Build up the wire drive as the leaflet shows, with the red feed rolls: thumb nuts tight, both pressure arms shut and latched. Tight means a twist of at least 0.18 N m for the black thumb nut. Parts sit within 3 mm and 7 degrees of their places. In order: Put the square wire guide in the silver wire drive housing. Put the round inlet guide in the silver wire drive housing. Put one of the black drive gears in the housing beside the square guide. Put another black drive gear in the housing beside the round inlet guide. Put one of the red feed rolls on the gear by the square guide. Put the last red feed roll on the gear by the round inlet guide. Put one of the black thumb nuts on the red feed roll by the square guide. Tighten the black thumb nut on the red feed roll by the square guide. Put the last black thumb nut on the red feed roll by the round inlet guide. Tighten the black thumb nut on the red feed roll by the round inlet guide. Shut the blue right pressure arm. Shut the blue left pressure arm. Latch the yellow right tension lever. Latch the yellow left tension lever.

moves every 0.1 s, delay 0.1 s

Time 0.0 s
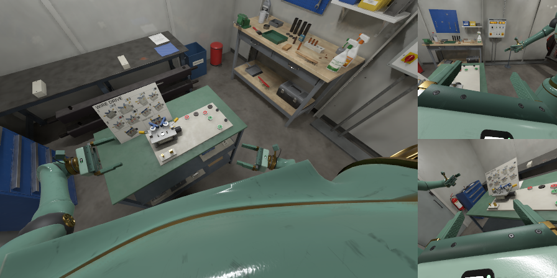C559 R540658326406507534534527590110e596605254 L408631316588506546544522413110e408600244 E483559

hold
B501499499
B504496497
B508491493
B513487489
B517483486
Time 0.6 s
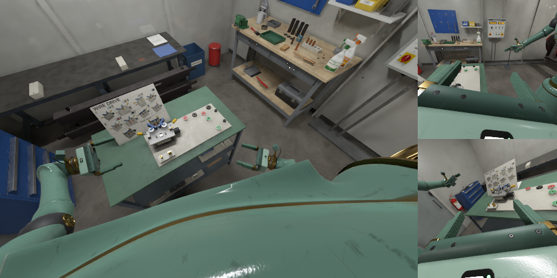C559 R540658326406507534534526590110e596605254 L408631316588506547544522413110e408600243 E483559

B520479483
B523475480
B526472478
R501500500 B529469476
B531467474
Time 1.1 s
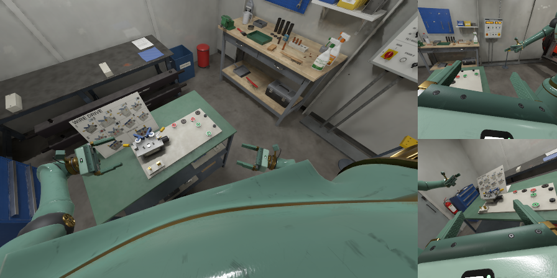C559 R540658326406507534534526590110e595605253 L408631316588506546544522413110e407600241 E483559

B533465472
B533465472
B533465472
B532465473
B532466473
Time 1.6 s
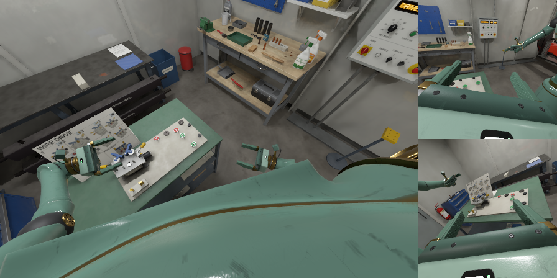C559 R540658326406507534534526590110e597605254 L408631316588506546544521413110e408600244 E483559

B530468474
B528470476
B525473479
L500499498 B522477481
B519480484
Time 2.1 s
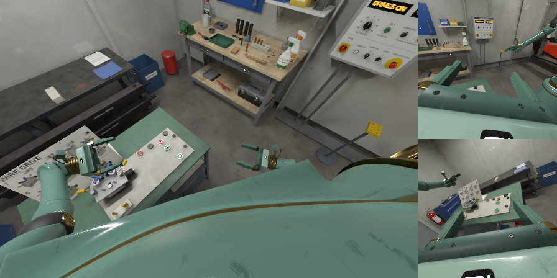C559 R540658325406507534534527590110e595605253 L408631315588506546544521413110e407600242 E483559

B516484487
B512488491
B507493494
hold
hold
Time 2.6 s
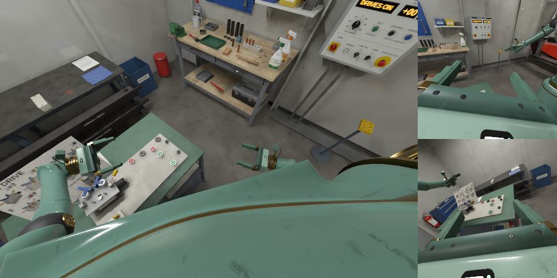C559 R540658325406507534534527590110e596605253 L408631315588506546544521413110e408600244 E483559

hold
hold
hold
hold
hold
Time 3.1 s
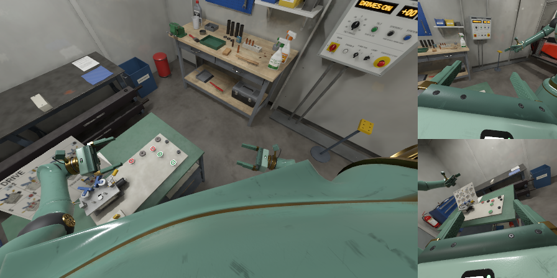C559 R540658325406507534534527590110e596605254 L408631315588506546544521413110e408600244 E483559

hold
hold
L500500500
L499501501501500502500
L498502501502500504500
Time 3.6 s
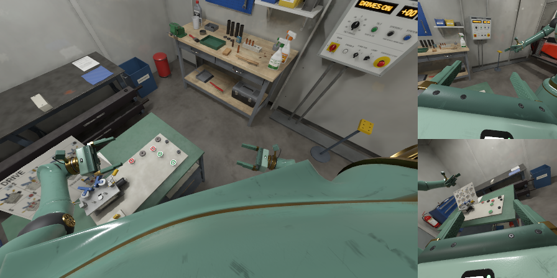C559 R540658326406507534534527590110e596605254 L407631316588507547544523413110e408600244 E483559

L497503500503499506500
L496505500505499508500
L495507500506500510500e498500495
L493507501507500513500e496500494
L491509502508500515500e497500494
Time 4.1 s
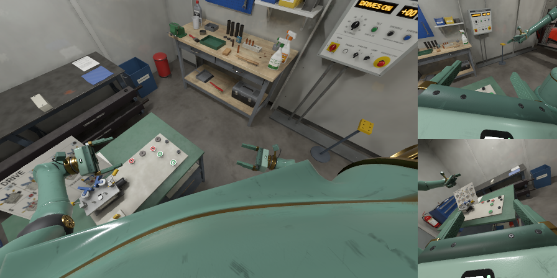C559 R540658326406507534534527590110e596605254 L404635316585519549539540417110e407600242 E483559

L490510502509500517500e499501495
L487511501509500520500e499502494
L485512502511501522500e498501493
L483513502512502525500e497501493
L480514502512504527500e497501492
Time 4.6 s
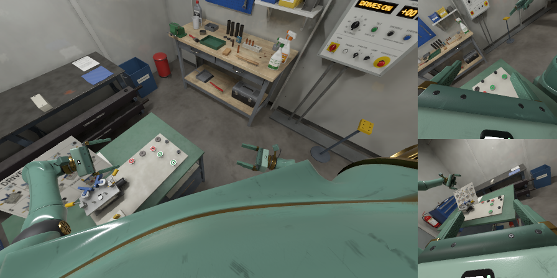C559 R540658326406507534534527590110e596605254 L398641317576539552519564425110e406601239 E483559

L476513502513505530500e497501492
L473512502514507533500e498502491
L469510502514509536500e498501490
L466510502514510540500e498502489
L462508503513512546500e501504485
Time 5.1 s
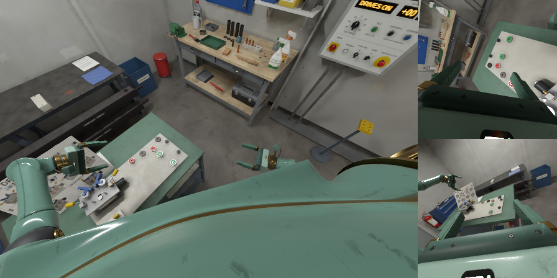C559 R540658326406507534534527590110e597605254 L383647318550566557464575445110e405601235 E483559

L466505505513516552500e505507482
L478501509512519553500e509509480
L490497514511521553500e512509480
L499489519512523554500e513509480
L508477523514525554500e513509480
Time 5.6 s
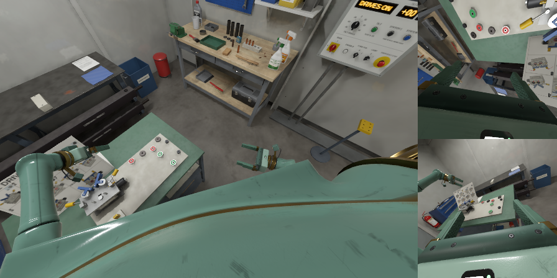C559 R540658326406507534534527590110e596605254 L373645325494574567401504486110e409605225 E483559

L520465526516527555500
L534453526518529556500
L547442523520529557500e514506477
L523441510520520554500e510503478
L484445494518509551500
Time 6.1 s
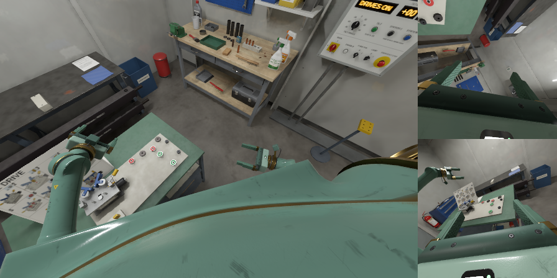C559 R540658326406507534534527590110e596605254 L386621335474534590439422512110e415608214 E483559

L461450482516503548500
L465453477513503549500
L479457476510505549500
L494464477506508549500
L506472478503511549500e496494481
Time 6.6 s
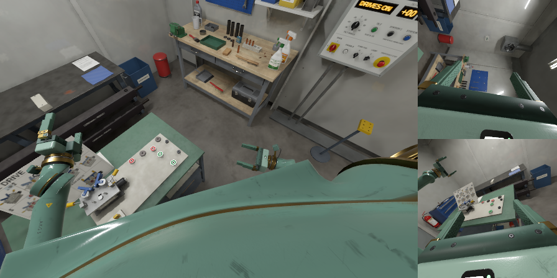C559 R540658326406507534534526590110e596605254 L374596323476486596533406494110e412605203 E483559

L514484478500513547500e498494482
L518497478497515545500e498494483
L520507477494516543500e497493484
L521517475491517540500e496492484
L519525473489518537500e495492485
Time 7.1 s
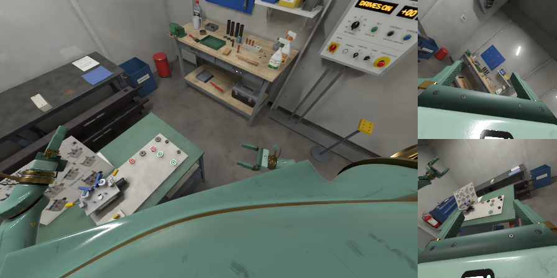C559 R540658326406507534534526590110e597605254 L385599311515492599588455483110e411601193 E483559

L515532471487518534500e495491486
L510537468484518531500e495491487
L504538465483517526500e495491487
L500537463482516523500e494491488
L496535461482514521500e495491489
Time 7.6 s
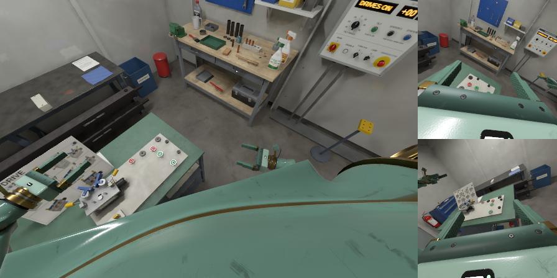C559 R540658326406507534534527590110e597605254 L389618293538534586592495461110e409597186 E483559

L493533460482513518500e496491490
L491529461482511515500e495491491
L490526461482510513500e495492492
L489521463484509511500e496493493
L489518466485507509500e496493494
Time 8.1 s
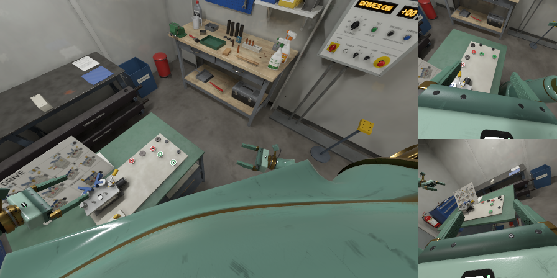C559 R540658326406507534534527590110e596605254 L385631274540564566584504445110e407593181 E483559

L489514470486505508500e496494495
L490510473488504506500e497495495
L491508477490503504500e497496496
L493506482492502503500e498496498
L495504486494502503500e499497498
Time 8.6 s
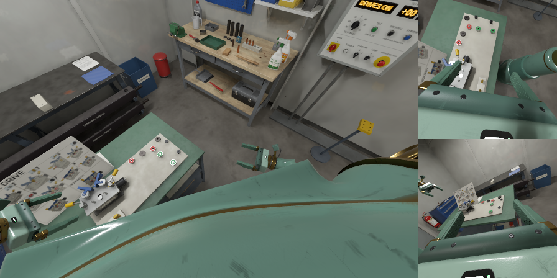C559 R540658326406507534534526590110e597605254 L380637261536580547579501439110e406590179 E483559

L497502491496501502500e499498499
L498501496e499499500
L499500499499500500500e499500500
hold
hold
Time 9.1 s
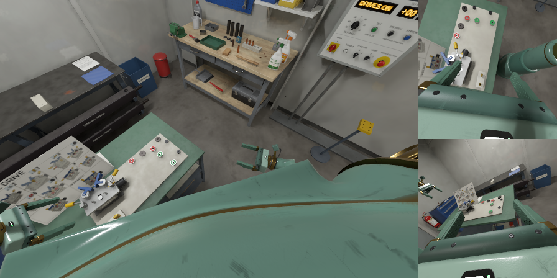C559 R540658326406507534534527590110e597605254 L379637259536582545578500438110e406590178 E483559

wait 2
R500501500
R500503500 L500499500
R500505500e502505501 Le499504499
R500507500e504507500 Le498506498
R500509500e503509500 Le498507498
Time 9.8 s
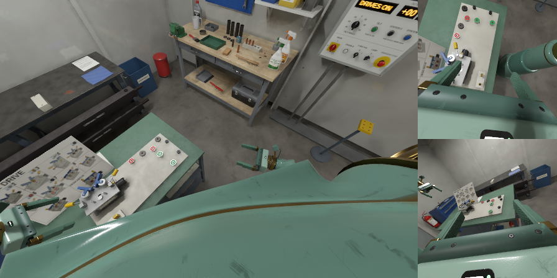C559 R540658326406507534534527590110e597605254 L379635259536582545578500438110e405589178 E483559

R500510500e501510500 Le498507498
R500511500e501511500 Le497508498
R500513500e502513500 L500499500e496509498
R500515500e502514501 Le496510498
R500516500e501516501 Le496512498
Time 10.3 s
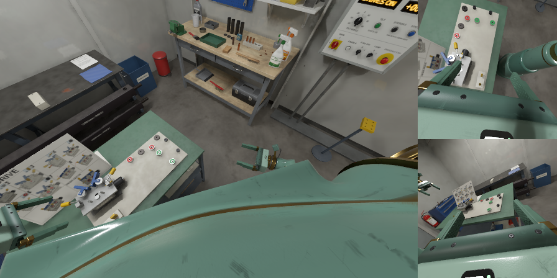C559 R540658325406507534534527590110e598605255 L379628259536582545578500438110e404587177 E483559

R501517500e501517500 L500499501e495513498
R501518500e501519500 Le495513498
R500520500e501519500 Le494514498
R500521500e501520501 Le494515498
R500522500e501521501 Le494515499
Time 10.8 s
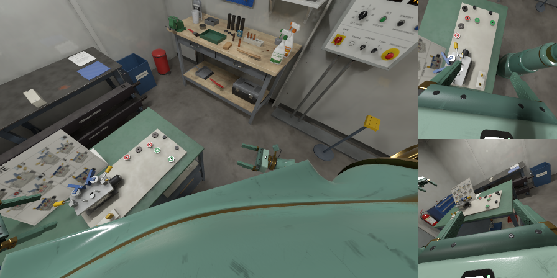C559 R540658325406507534534527590110e598605255 L379619259536582545578500438110e401585176 E483559

R500522500e501521501 Le494515499
R500522500e500521501 Le494515500
R500523500e500521502 L500499501e494514500
R500523500e499521502 Le493514500
R500524500e499522502 Le494514500
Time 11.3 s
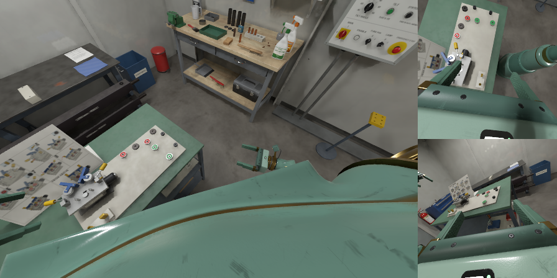C559 R540659325406507534534526590110e598605256 L379607258535582545578500438110e398581175 E483559

R500522500e500521501 Le494514501
R500521500e501520501 Le494514501
R500521500e501520500 Le494514501
R500521500e501520500 Le493514501
R500521500e501521500 Le493514502
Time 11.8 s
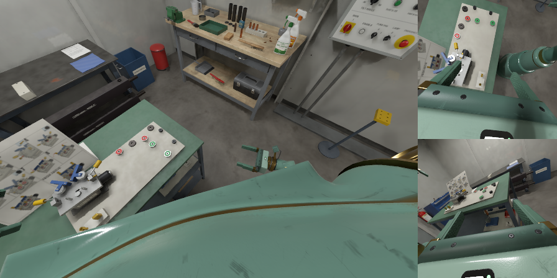C559 R540660325406507534534526590110e598605256 L380596258536582545578500438110e394577175 E483559

R500521500e501521500 Le493515502
R500520500e501521500 Le493514503
R500519499e502520499 Le493514503
R501518499e503519499 Le493514503
R501517500e503519498 L500500501501500500500e493513504
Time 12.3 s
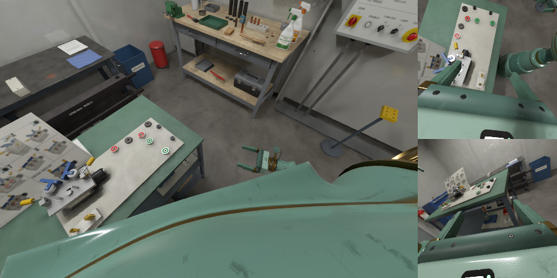C559 R541659323406507534534527590110e600604254 L380584256535582545578500438110e391572176 E483559

R500515501e503518499 Le493512504
R500514500e502515500 Le494510503
R500512500e501512500 L501500500e495508503
R500511500e500510501 Le496506503
R500509500e500509501 Le497505502
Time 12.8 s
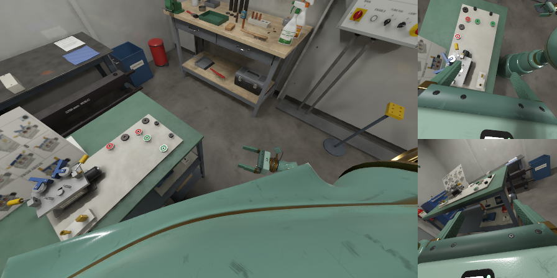C559 R541658322406507534534527590110e601603253 L380575255535582545578500438110e388569176 E483559

R500507500e500507501
R500506500e500505500 L500501500
R500504499e500503500
Re500501500
hold
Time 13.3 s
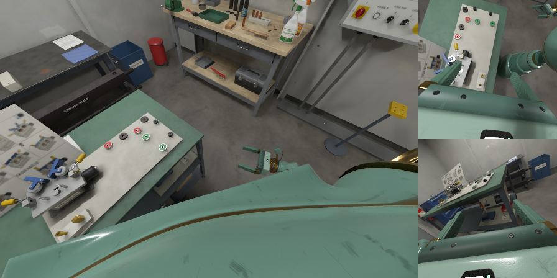C559 R541658322406507534534527590110e601603253 L380573255535582545578500438110e388568176 E483559

hold
R500501500 L500501500
R500504500e500504501 L500504500e499501498
R500509500e501509501 L500509500e499503496
R500514500e502514501 L500514500e499507496
R500519500e501518501 L500519500e500512497
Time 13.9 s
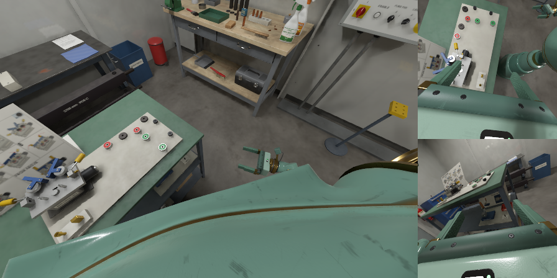C559 R541658321406507534534527590110e602603253 L380573255535582545578500438110e388567175 E483559

R500524500e499521502 L500523500e501516497
R500528500e497524504 L500528500e502518496
R500526500e498523503 L500527501e502519498
R500523500e500522501 L500523500e501519499
R500523500e500522501 L500522500499500500500e501519500
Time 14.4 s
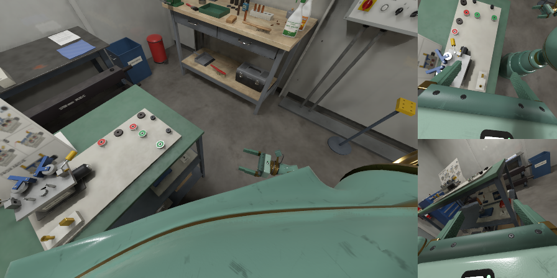C559 R542659318406506534534527590110e602603251 L381575252536582545578500438110e390564170 E483559

R501523500e500521501 L500523500e501519500
R501523500e500521502 L500523500e502519500
R500521500e501520501 L500520500e502519499
R500521500e501520500 L501520500e502519500
R500521500499500500500e500520500 L500522500e502519500
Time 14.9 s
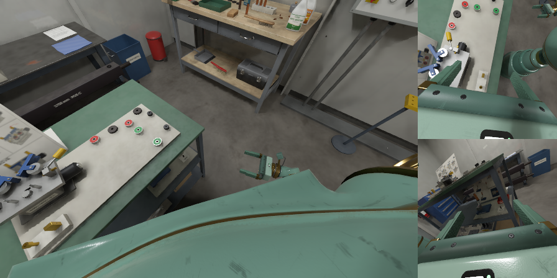C559 R543660316406507534534527590110e603603249 L382575249535582544578500438110e391563167 E483559

R500522500e500520501 L500522500e503519500
R500522500e500520501 L500522500e503519500
R500521500e501520501 L500521500e502519500
R500521500e501520501 L500521500e503519500
R500521500e500520501 L500521500e503519500
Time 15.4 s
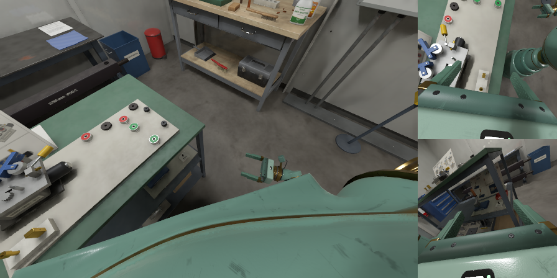C559 R544659312406507534534527590110e604602246 L383575246535582544578500438110e394562164 E483559

R500521500e500520501 L500521500e503518500
R500521500e500520501 L500520499e503518500
R500520500e501520500 L501520499e504518499
R500516500501500500500e503518499 L501516500e503516500
R500511500e503514499 L500512500e502512500
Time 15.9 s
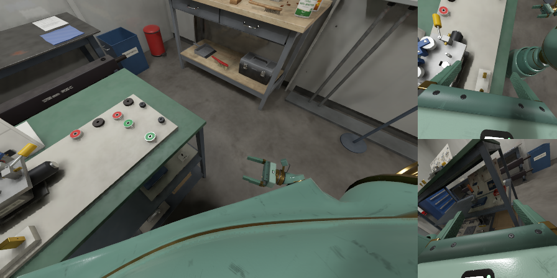C559 R546658307406507534534527590110e606601242 L385574241535582544578500438110e397559159 E483559

R500505500e501507499 L500506499501500500500e502505499
Le503500497
hold
hold
hold
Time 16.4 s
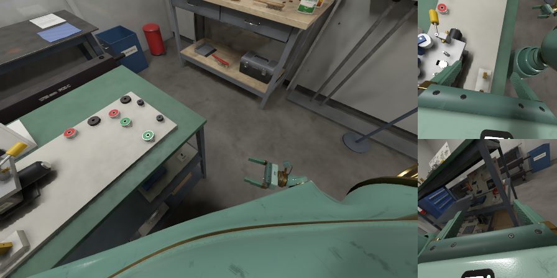C559 R546657306406507534534527590110e607599240 L385572239535582545578500438110e398557157 E483559

hold
R501500500 E508497
E529488
E562475
E596461
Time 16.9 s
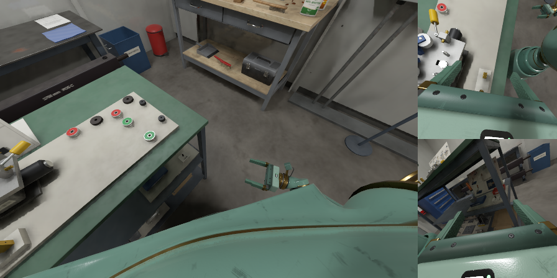C557 R553658301410507543543527586110e607600229 L386573250540582541572500430110e391557167 E489557

E623450
E638443
E638443
E625448
E597460
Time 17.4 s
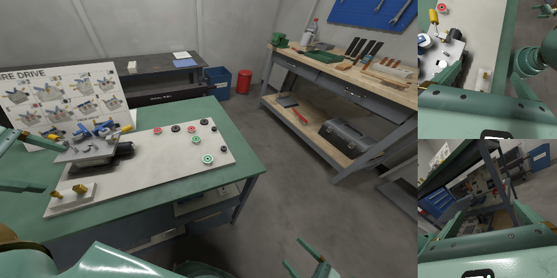C543 R582662257451507587585527546110e585604168 L417577312556582511519500402110e373562241 E524543

E561475
hold
hold
hold
hold
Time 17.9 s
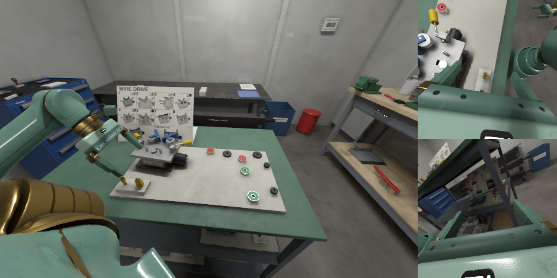C536 R586664233477507597594527521110e565606147 L442580331557582495491500400110e380564275 E540536

hold
hold
L499510499e502508497
L499522498500500500460e504515493
L498535497499500500460e504517487
L498541496500500500460e504515483
